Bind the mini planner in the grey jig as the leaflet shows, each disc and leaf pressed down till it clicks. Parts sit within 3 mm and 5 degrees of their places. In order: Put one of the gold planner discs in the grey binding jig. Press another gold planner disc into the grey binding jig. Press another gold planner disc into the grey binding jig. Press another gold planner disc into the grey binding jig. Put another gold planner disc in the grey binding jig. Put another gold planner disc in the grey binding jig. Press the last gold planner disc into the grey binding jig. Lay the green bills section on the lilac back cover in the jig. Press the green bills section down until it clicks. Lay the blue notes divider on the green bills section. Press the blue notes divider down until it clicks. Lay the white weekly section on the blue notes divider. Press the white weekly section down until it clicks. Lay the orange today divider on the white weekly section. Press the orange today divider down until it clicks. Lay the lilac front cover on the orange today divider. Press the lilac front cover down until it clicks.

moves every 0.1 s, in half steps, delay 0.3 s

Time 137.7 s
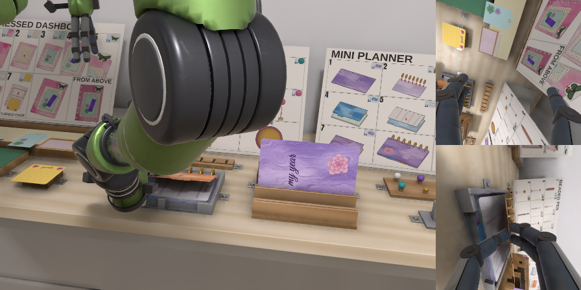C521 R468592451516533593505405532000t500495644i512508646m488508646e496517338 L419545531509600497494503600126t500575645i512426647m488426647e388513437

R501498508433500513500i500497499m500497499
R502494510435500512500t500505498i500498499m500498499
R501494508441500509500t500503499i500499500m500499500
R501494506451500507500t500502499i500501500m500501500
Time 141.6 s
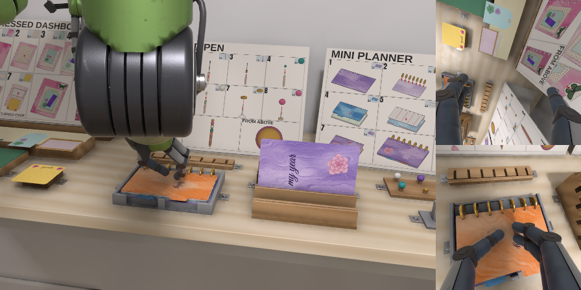C521 R477594464531583547594481472013t500485645i512514647m488514647e482521349 L419545531509600497494503600126t500575645i512426647m488426647e388514437

R502526500
Rt500503499i500497499m500497500
Rt500507498i500493498m500493499
Rt500511495i500490496m500489497
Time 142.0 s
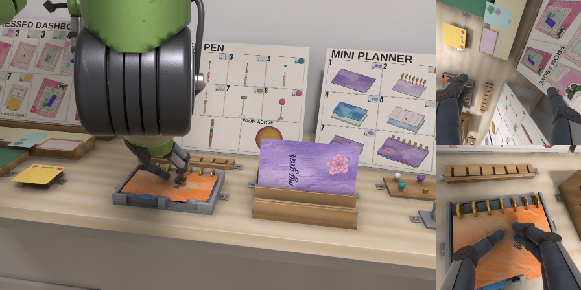C521 R477596464531582548594481472012t500486645i512514647m488516646e482521350 L419545531509600497494503600126t500575645i512426647m488426647e388513437

Rt500511495i500491496m500488497
Rt500493503i500506502m500499503
R498514498t500487505i500511503m500503504
R498504498m500504505
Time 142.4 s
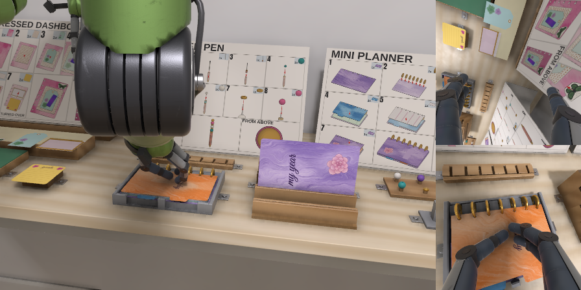C521 R477596464532582548594480472000t500494641i512507644m488515644e482521351 L419545531509600497494503600126t500575645i512426647m488426647e389513437

R506486497499504504500t500494502i500503501m500501505
R517460495499510506500t500499501i500498500m500503502
R541436492498522513500t500506498i500493498m500500499
R564420486497538519500t500499500i500500501m500499499
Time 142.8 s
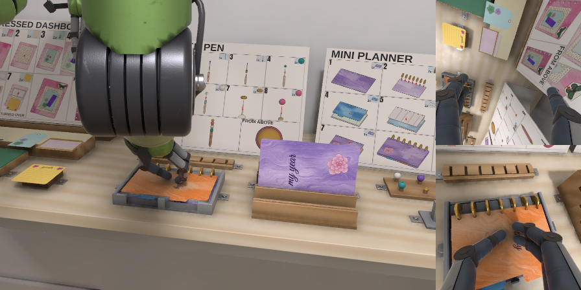C521 R477596464532582547594480472011t500487644i512515646m488515645e482521351 L419545531509600497494503600126t500575645i512426647m488426647e389513437

R589414477494552523500i500502501
R607412474495562527500t500496502i500503501
R619410473495568529500
R627410472496572531500
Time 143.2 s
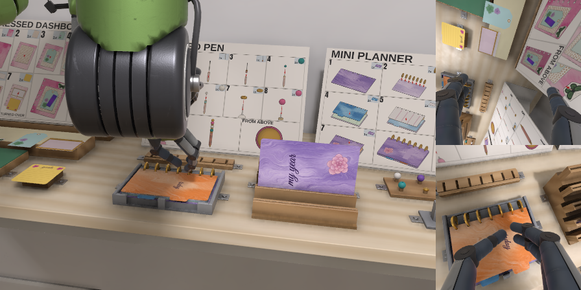C521 R484587463531586541590487460009t500487644i512512646m488515646e481521348 L419545532509600497494503600126t500575645i512426647m488426647e388514437

R633416471496574533500
R641424469499578537500
R646440466501580538500
R652460465501582538500
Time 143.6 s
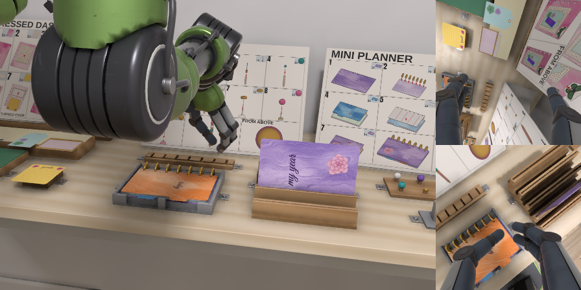C521 R503573458528592528571499429013t500484646i512514647m488515646e476520347 L419545531509600497494503600126t500575645i512426647m488426647e388514437

R656478462504582540500
R660490462507582539500
R644496465509576535500
R617500472507560527500
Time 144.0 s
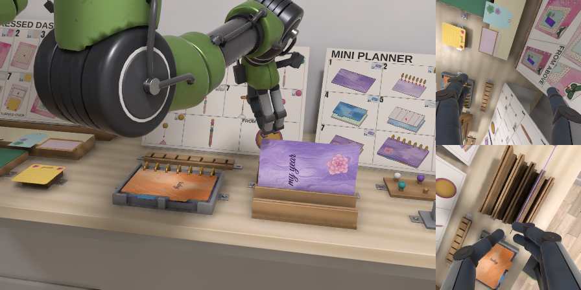C521 R526564453517597518532512406013t500485646i512514647m488515646e474521354 L419545531509600497494503600126t500575645i512426647m488426647e388514437

R577500479505540517500
R542498488504522509500
hold
R504498497500504500500
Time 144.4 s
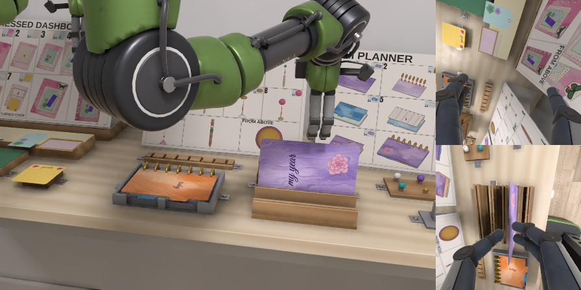C521 R548563448504598518491518402013t500485646i512514647m488515646e479522364 L419545531509600497494503600126t500575645i512426647m488426647e388514437

hold
hold
hold
hold
